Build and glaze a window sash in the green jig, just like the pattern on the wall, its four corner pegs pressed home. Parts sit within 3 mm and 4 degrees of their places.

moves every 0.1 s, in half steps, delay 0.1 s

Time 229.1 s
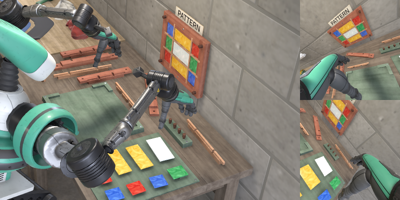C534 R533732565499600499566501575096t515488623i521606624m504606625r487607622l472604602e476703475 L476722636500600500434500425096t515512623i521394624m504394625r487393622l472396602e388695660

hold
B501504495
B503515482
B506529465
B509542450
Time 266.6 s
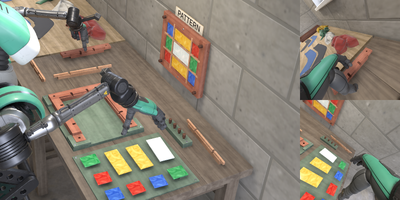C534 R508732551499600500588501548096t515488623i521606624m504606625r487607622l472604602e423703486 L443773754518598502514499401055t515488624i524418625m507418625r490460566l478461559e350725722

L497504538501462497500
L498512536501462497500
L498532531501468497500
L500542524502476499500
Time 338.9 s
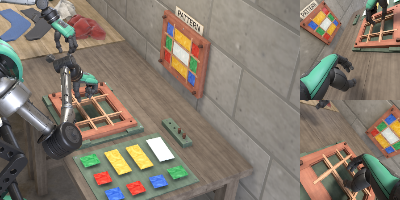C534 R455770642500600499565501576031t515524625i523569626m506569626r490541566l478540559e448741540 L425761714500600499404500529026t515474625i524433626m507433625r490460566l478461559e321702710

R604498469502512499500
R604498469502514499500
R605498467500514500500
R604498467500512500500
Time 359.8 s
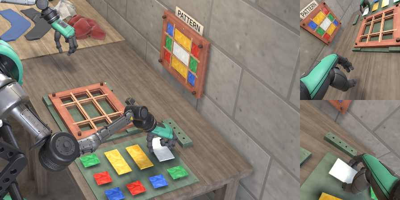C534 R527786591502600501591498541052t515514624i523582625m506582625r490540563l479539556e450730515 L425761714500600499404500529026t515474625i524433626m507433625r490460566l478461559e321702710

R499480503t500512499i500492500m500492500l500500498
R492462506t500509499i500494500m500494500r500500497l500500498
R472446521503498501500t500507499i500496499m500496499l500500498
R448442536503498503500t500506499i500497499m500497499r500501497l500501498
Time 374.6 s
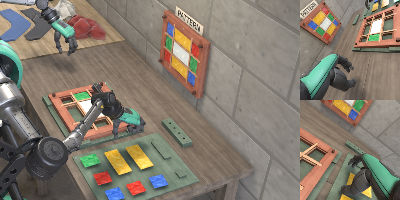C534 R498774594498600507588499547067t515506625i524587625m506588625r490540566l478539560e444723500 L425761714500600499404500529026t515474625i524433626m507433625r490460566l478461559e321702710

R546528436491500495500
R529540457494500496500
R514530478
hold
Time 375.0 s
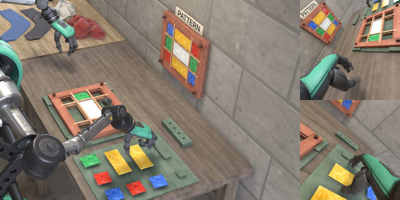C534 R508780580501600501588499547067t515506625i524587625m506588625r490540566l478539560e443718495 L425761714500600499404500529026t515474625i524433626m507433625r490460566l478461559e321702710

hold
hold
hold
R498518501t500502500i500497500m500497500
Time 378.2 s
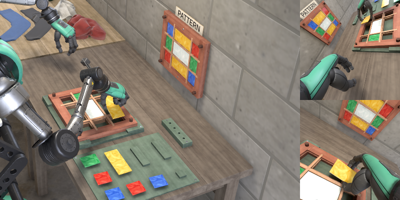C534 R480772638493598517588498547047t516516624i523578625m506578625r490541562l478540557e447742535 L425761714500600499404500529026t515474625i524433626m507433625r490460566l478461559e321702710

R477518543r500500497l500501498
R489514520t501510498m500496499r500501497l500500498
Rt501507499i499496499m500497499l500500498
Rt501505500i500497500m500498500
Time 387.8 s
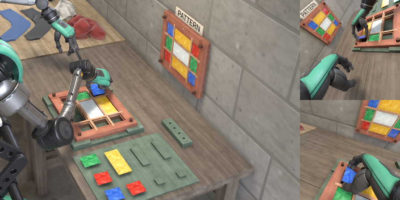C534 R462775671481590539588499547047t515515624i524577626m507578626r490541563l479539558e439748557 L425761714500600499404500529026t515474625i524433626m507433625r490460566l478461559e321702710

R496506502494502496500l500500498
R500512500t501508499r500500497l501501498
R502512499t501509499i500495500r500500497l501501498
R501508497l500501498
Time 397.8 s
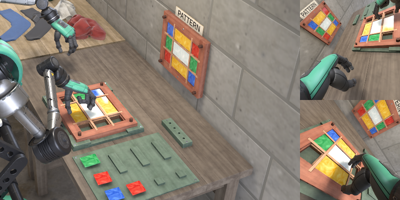C534 R452773625510598482588500547064t515507625i524587625m506586625r490540564l478539559e439749543 L425761714500600499404500529026t515474625i524433626m507433625r490460566l478461559e321702710

R559498411505500502500
R557500411506500504500r500501501
R559500411506500504500
R558500409505500502500e499428389
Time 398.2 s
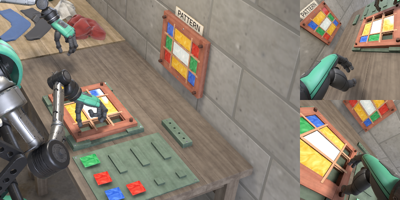C534 R464773606508599487588499547064t515507625i524587625m506586625r490540566l479539559e441742519 L425761714500600499404500529026t515474625i524433626m507433625r490460566l478461559e321702710

R558498409505500502500e498414396
R559498411505500502500e495402404
R559500411506500504500
R559500411506500504500
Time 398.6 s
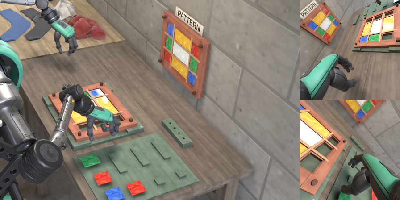C534 R476773587506599491588499548064t515507625i524587625m506586625r490540566l479539559e440724497 L425761714500600499404500529026t515474625i524433626m507433625r490460566l478461559e321702710

R559498411505500502500
R559496411505500502500
R559498411505500502500
R559498411505500502500
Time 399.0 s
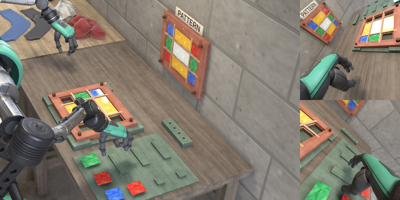C534 R488773568504600494588499548064t515507625i524587625m506586625r490540566l479539559e438697484 L425761714500600499404500529026t515474625i524433626m507433625r490460566l478461559e321702710

R559500411506500504500
R560508412506502504500
R555518417505502502500
R540534437504500500500
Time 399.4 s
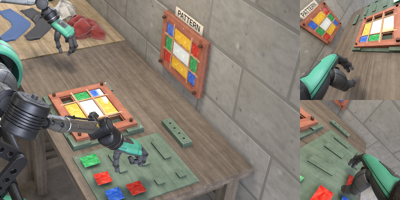C534 R500774550502600499588499547064t515507625i524587625m506586625r490540566l479539559e437677484 L425761714500600499404500529026t515474625i524433626m507433625r490460566l478461559e321702710

R526542460
R511532480501500502500
R504512494
hold
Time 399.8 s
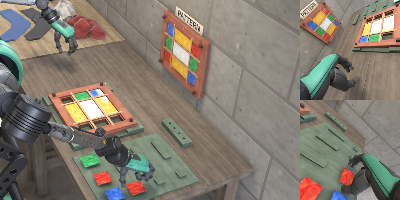C534 R505781542501600501588499547064t515507625i524587625m506586625r490540566l479539559e437679484 L425761714500600499404500529026t515474625i524433626m507433625r490460566l478461559e321702710

hold
R500516500t500502500i500497500m500497500
R498530501t500507500i500495500m500495500
R498526501t500509500i500495500m500495500
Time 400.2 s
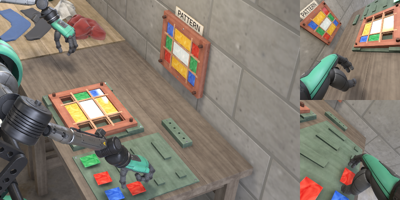C534 R505783542501600500588499547062t515508625i524585625m506585625r490540566l479539559e437680484 L425761714500600499404500529026t515474625i524433626m507433625r490460566l478461559e321702710

R501508502499500498500t500504500i500495500m500495500
Rt500503500i500495500m500495500
Rt500502500i500498500m500498500
R500500500t501515498i500494500m500494499r500500498l500500498
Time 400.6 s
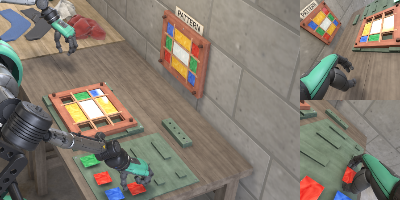C534 R505785542501600500588499547049t515514625i524579625m506578625r490540566l479539559e437684484 L425761714500600499404500529026t515474625i524433626m507433625r490460566l478461559e321702710

Rt502527494i499488498m500488496r500500497
Rt502528493i499486498m499486496l501500497
R500496500t501522495i499487498m499487497r500500497
R498482501t501515497i499491499m500491498r500500497l501501497
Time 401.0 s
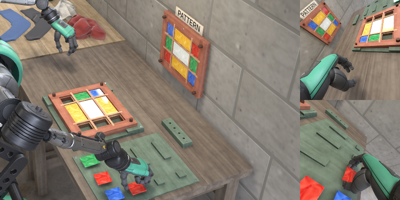C534 R505785542502600500588499547044t515518624i524578625m506578625r490540563l479539557e437684484 L425761714500600499404500529026t515474625i524433626m507433625r490460566l478461559e321702710

R498462505t500511498i500493499m500493499
R495446524503500503500t500508499i500495500m500495500r500500497l500500498
R490440546508500503500t500506500i500497500m500496500l500500498
R481454572511500504500t500505500m500497500r500501498l500501498
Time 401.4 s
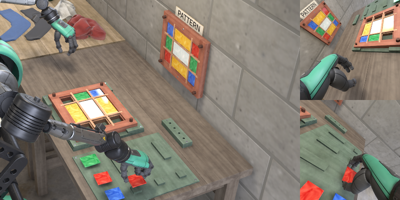C534 R504777546501600502588499547046t515517624i524577625m506577626r490540560l479540554e437678484 L425761714500600499404500529026t515474625i524433626m507433625r490460566l478461559e321702710

R479472590512500508500t500504499i500498499l500501500
R476488600513498510500m500498499r499501501
R476496600515498509500t501503500i500499500r499500503l500500502
R476500600514500507500t501504500l500499503
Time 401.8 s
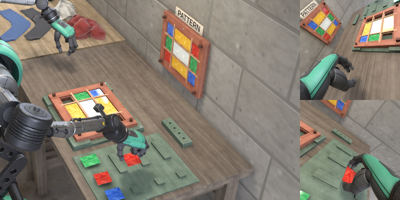C534 R500772565495599510588499548047t515515624i524577625m506577626r490541559l479541553e438685484 L425761714500600499404500529026t515474625i524433626m507433625r490460566l478461559e321702710

R476500600514500507500t501508499i499497500m500496499l500499502
R477498602514500507500t500510499i499496500r500501499l500500499
R477500602514500507500t500509499r500501497e509600551
R477500602514500507500t500507499l501501498e512586558
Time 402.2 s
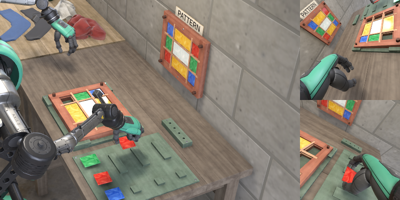C534 R495772587490597520588499547046t515516624i523578626m507577625r490541561l478540555e438712489 L425761714500600499404500529026t515474625i524433626m507433625r490460566l478461559e321702710

R475500601516500506500t500506499i500497499m500497499e510578563
R475502601514500507500t500504500e510572568
R476500600514500507500i500498500m500498500r500500501l500500501e510562572
R476500600514500507500t500506500m500497500e508554573
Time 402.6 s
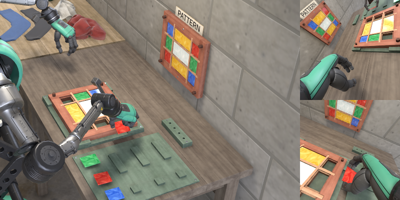C534 R490772609485594530588499547047t515515624i524577625m507577625r490542559l479541553e441729502 L425761714500600499404500529026t515474625i524433626m507433625r490460566l478461559e321702710

R478502593513502505500t501509499i500497500m500496499
R481510572511500504500t500508499r500500499l500500499
R488520547508500503500t500506499m500497499r500500499
R494516522t500504500i500498500r501500500l501500500
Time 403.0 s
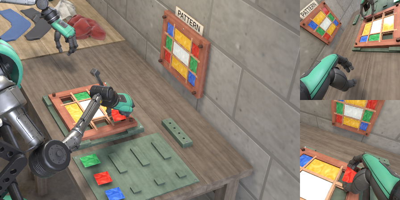C534 R485773627481591538588499547046t515516625i524577625m507577625r490542559l478541554e442739516 L425761714500600499404500529026t515474625i524433626m507433625r490460566l478461559e321702710

R497506508t500504500m500498500r500500502l501500501
Rl501499502
hold
Rt501504500i500499500r500499502l500499502
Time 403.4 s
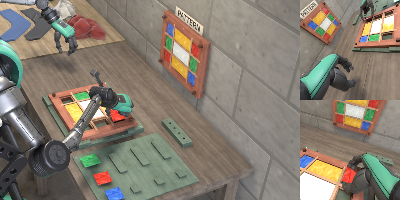C534 R485775629481590539588499547047t515516625i524578626m507578625r490541561l479540555e442741519 L425761714500600499404500529026t515474625i524433626m507433625r490460566l478461559e321702710

R500506500t501503500
R500514500498500501500m499498500
R500516500r500500501l500500501
R501510497r500500501
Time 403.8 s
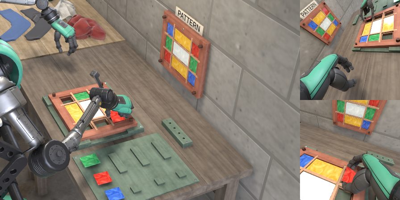C534 R485777629480590538588499547047t515515625i524578626m506578626r490540562l478539557e441741519 L425761714500600499404500529026t515474625i524433626m507433625r490460566l478461559e321702710

Rt500503499
Rm500499499r500500501l501500501
Rr500500501
Rt500505499m500498499
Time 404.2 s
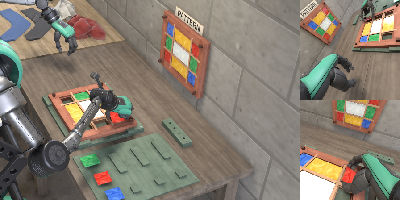C534 R485778629480590538588499547048t515515624i524578626m506578625r490540564l479539558e441741519 L425761714500600499404500529026t515474625i524433626m507433625r490460566l478461559e321702710

Rt500508499i499496499m500496499r500500499l500500499
Rr500500498l500500498
R502500499t500502500i500499500m500499500r500500499l500500499
R502502499t500499500i500501500m500501500r500500501l500500501
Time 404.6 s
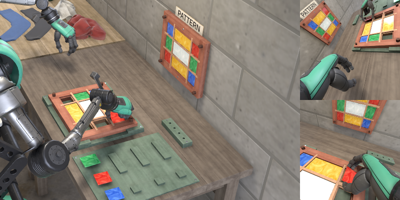C534 R485778629480590538588499547046t515516624i523577625m506577625r490540563l479539557e441741519 L425761714500600499404500529026t515474625i524433626m507433625r490460566l478461559e321702710

Rt500498500i500502500m500502500
Rt500498500i500503500m500503500
Rt500497500i500503500m500504500
R500498500t500494500i500506500m500508500
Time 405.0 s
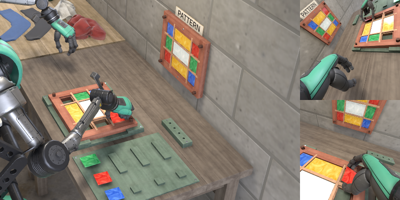C534 R485778629481590538588499547051t515513624i524580625m506578625r490541564l478539558e441741519 L425761714500600499404500529026t515474625i524433626m507433625r490460566l478461559e321702710

R500486500i500506500m500510501r500500501l501500501
R499474498498496501500t500496500r500500502
R495478483497484497500m500502500
R490490467494472496500m500499500l500500501
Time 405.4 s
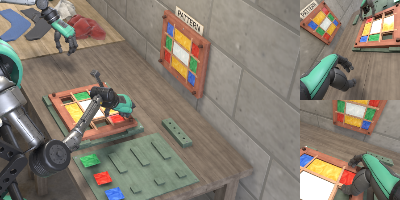C534 R485775628480591537587500549064t515508624i524586625m506588626r490540565l479539559e442741519 L425761714500600499404500529026t515474625i524433626m507433625r490460566l478461559e321702710

R488496457493464494500m500498500
R487498455493462494500
R487498455492464492500
R487498455492464492500
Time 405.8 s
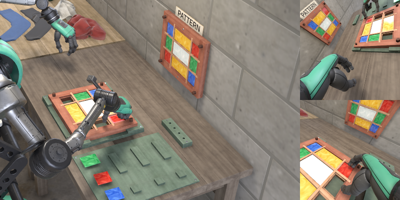C534 R482774619476593526572499570064t515507624i524586625m506586625r490541566l479539559e444734511 L425761714500600499404500529026t515474625i524433626m507433625r490460566l478461559e321702710

R487498455493464494500
R487498455495462493500
R485498456494462492500
R485500456494464492500
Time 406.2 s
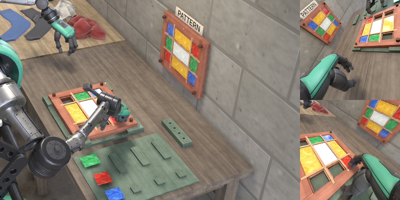C534 R479774609476596515550499586064t515507624i524586625m506586625r490541566l479539560e445726504 L425761714500600499404500529026t515474625i524433626m507433625r490460566l478461559e321702710

R485500456496464491500
R484500454498464490500
R484498454498462490500
R486500454497462493500
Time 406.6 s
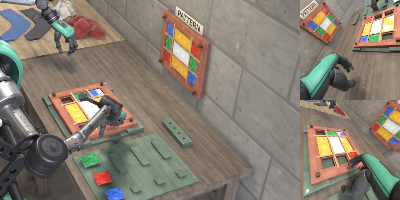C534 R476774599480598507526498597064t515507624i524586625m506586625r490541566l479539560e444720498 L425761714500600499404500529026t515474625i524433626m507433625r490460566l478461559e321702710

R487500455499464492500
R487500455500464489500
R484500454500462489500
R483500453500462491500
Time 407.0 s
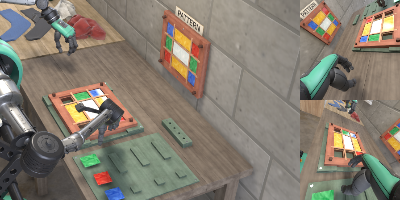C534 R473774589487599501499498600064t515507624i524586625m506586625r490541566l479539560e443715493 L425761714500600499404500529026t515474625i524433626m507433625r490460566l478461559e321702710

R484498454500464491500
R484500454500464491500
R483506453502464490500
R486512454502464490500
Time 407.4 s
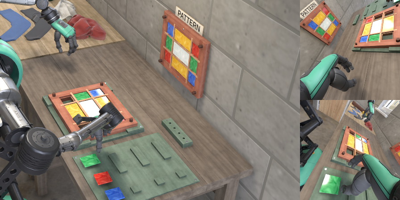C534 R470774580493600500472499596064t515507624i524586625m506586625r490541566l479539560e441708489 L425761714500600499404500529026t515474625i524433626m507433625r490460566l478461559e321702710

R489528459503468492500
R491540469502476495500
R495530483501486497500
R498510495
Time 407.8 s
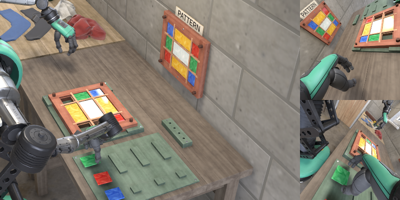C534 R468780572499600501453499588064t515507624i524586625m506586625r490541566l479539560e439704487 L425761714500600499404500529026t515474625i524433626m507433625r490460566l478461559e321702710

hold
hold
R500518500t500503500i500497500m500497500
R501532502t500506500i500495500m500495500
R501526502i500495500m500495500
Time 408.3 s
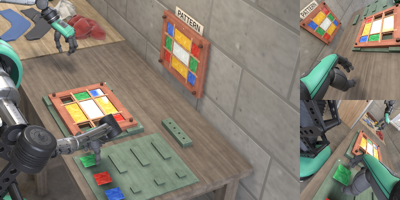C534 R468782572499600501452499588063t515508624i524586625m506586625r490541566l479539560e439706487 L425761714500600499404500529026t515474625i524433626m507433625r490460566l478461559e321702710

Rt500505500i500495500m500495500
Rt500504500i500495500m500495500
Rt500502500i500499500m500498500
Rt500514498i499493499m500493498r500500498l500500499
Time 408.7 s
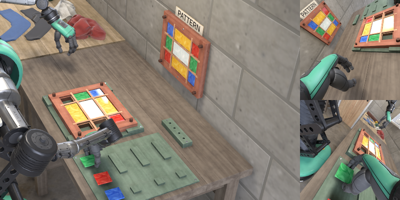C534 R468785572499600501452498588050t515514624i524579625m506579626r490541566l479539560e439708488 L425761714500600499404500529026t515474625i524433626m507433625r490460566l478461559e321702710

Rt501525495i499488498m500488497r500500497l501500497
Rt502527494i499486498m499487496
R500496500t502523495i499488498m499488497r500500497l501501497
R499480503t501518497i499491499m500491498r500500497l501500497
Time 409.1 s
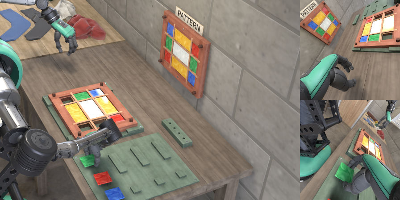C534 R468785572499600501452498588045t515518624i523577625m506577625r490540563l479539557e439708488 L425761714500600499404500529026t515474625i524433626m507433625r490460566l478461559e321702710

R500462511501500497500t501513498i500493499m500493499
R501446537504500494500t501509499i500495500m500495500r500500497l500500498
R504440564508500488500t501506500i500496500m500496500l500500498
R506454587510500483500t500505500i500497500m500497500r500501498l500501498
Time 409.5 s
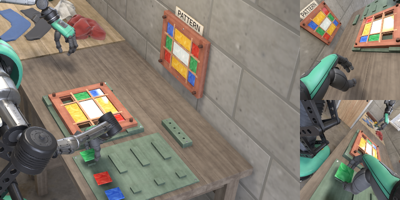C534 R468779575501600502452499588046t515517624i524577625m506577625r490540560l479539554e439706487 L425761714500600499404500529026t515474625i524433626m507433625r490460566l478461559e321702710

R506474602513500479500t500504500i500498500l500501499e520556539
R505488609514500476500t500504500i500499500m500498500r499501501l500501501
R507496610514500476500t500503500r499500502l500500502
R505500609514500476500i500499500m500499500r500500503l500499503
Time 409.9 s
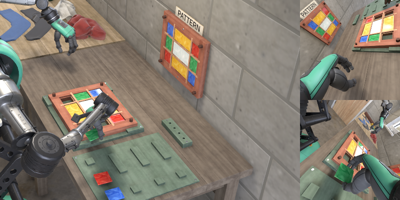C534 R470772596516598510452499588047t515515625i524577626m506577626r490541558l479540553e443717495 L425761714500600499404500529026t515474625i524433626m507433625r490460566l478461559e321702710

R504502603514500476500t500502499m500499499r500500503l500499503
R503512582511500480500r500500503
R503520556507500486500i500499500l500500502
R501516528t501506500i500498500m500498500
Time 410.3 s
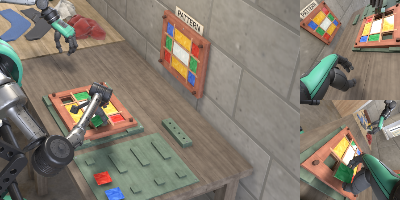C534 R472773617530594518452499587048t515515624i524577626m507578625r490541562l478539556e447729509 L425761714500600499404500529026t515474625i524433626m507433625r490460566l478461559e321702710

Rt501510499i499496499m500496499r500500498l501500499
R499502498502500499500t501510499i499495499m500495499r500500497l501501498
hold
Rt500507499r500500497l500501498
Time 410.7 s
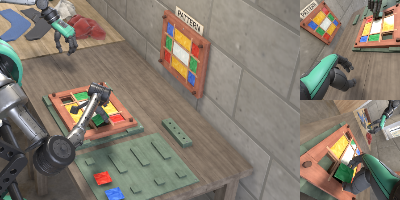C534 R472775621533592519452499588046t516516624i523577625m507577625r490541562l479540556e447732512 L425761714500600499404500529026t515474625i524433626m507433625r490460566l478461559e321702710

R500500500i500497500m500496500l500500498
R503502503498500505500t500506500m500497500r500501498l500500498
R506506504495500509500
R505510502t500505499r500501500
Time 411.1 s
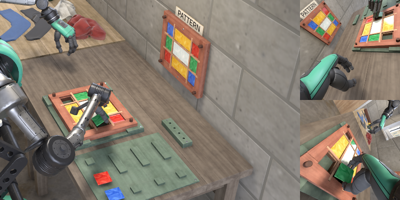C534 R472775621532593519452499587047t515516624i524577626m507577626r490541559l479540554e447732512 L425761714500600499404500529026t515474625i524433626m507433625r490460566l478461559e321702710

R502512499t500504499i500498499m499498499r500500501l500500501
R497510499t500503500i500498500r500499502l500500502
R497508497i500499500r500499503
R497504499t500508500i500497500m500497500r500500502
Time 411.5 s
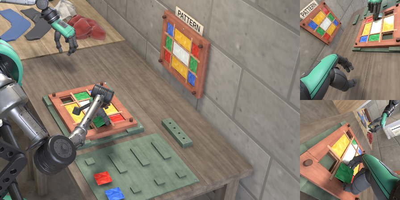C534 R473777621530594518452499588047t515515624i524577625m506577625r490541559l478540554e447732513 L425761714500600499404500529026t515474625i524433626m507433625r490460566l478461559e321702710

Rt501510499i500496500m500496500r500501499l501500499
Rt500509499r500501497l501500498
Rt500506499i500497499m500497499
Rt500504499i500498499m500498499r500500499
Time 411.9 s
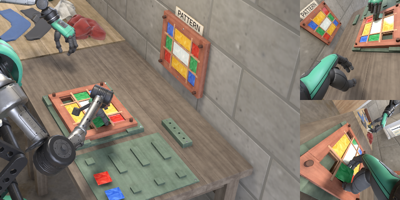C534 R473778621530594518452499588046t515516625i524577626m506577626r490542560l479540554e447733513 L425761714500600499404500529026t515474625i524433626m507433625r490460566l478461559e321702710

R499502498t500502500i500499500m500499500r500500501l500500501
R499502498t500500501i500500501m500501500
Rt500499500i500501500
R500504500t500499500i500503500m500502500
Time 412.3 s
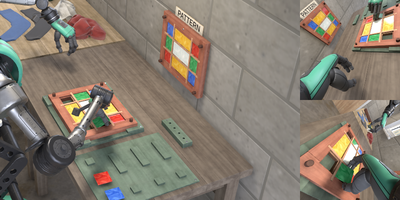C534 R472778621530594518452499588048t515514625i523577626m506578626r490542560l479540554e447733513 L425761714500600499404500529026t515474625i524433626m507433625r490460566l478461559e321702710

Rt500498500i500504500m500503500
R500500500t500495500i500508500m500506500r500500501l500500501
R500488500t500493500i501511500m500507500r500500502l500499502
R501476497498500501500t500495500i501510500r499500503l500499504
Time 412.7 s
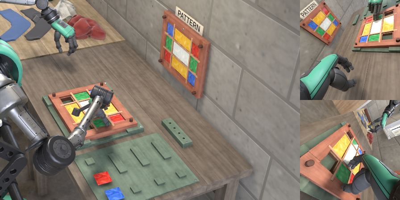C534 R472778621529594518452499588057t515511625i523582625m506582626r490542560l478540555e447733513 L425761714500600499404500529026t515474625i524433626m507433625r490460566l478461559e321702710

R504478474497500503500i500503500l501498503
R507490447496502506500i500499500r500500502l501499502
R512496418496502511500r500500502l500500502
R515498400493504514500i500498500
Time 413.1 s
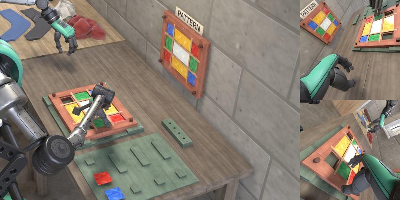C534 R473775613527595516452499588065t515507625i524588625m506586626r490542563l479539558e447729509 L425761714500600499404500529026t515474625i524433626m507433625r490460566l478461559e321702710

R518498392493504514500r500499501
R517500390491504515500r500499501
R517500390491504515500
R515498391492504517500r500499501
